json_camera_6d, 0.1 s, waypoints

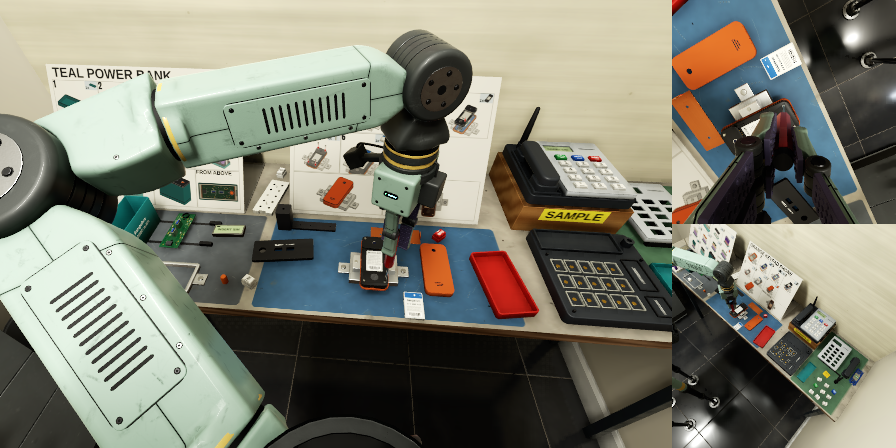R 87 25 500, 0 70 71, -53 60 -60, 12. Base. Head 4 45. Camera 1319, 0 -70 -71
{"arm": {"position": [0.087, 0.025, 0.500], "rotation": [0.849, 0.378, -0.370, -0.529, 0.603, -0.598], "gripper": 0.012}, "base": [0.000, 0.000, 0.000], "head": [0.065, 0.789]}

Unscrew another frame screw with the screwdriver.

{"arm": {"position": [0.087, 0.025, 0.500], "rotation": [0.376, 0.659, -0.652, -0.927, 0.268, -0.263], "gripper": 0.000}, "base": [0.001, 0.000, 0.000], "head": [0.062, 0.789]}
